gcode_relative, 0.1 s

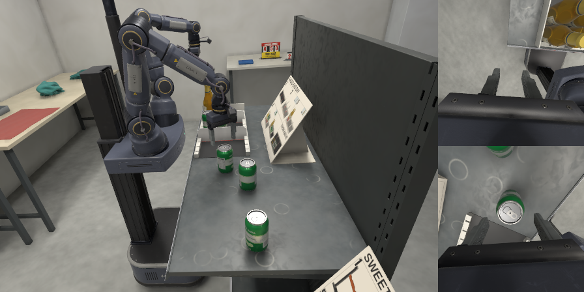R 393 -235 151, 0 0 -100, -84 -54 0, 84. L 228 472 275, 0 0 -100, 1 -100 0, 40. Base. Camera 442 -1154 652, -6 86 -50, 100 3 -7

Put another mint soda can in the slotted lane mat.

T1 G91 G1 X-0.6 Y0.5 Z-7.5
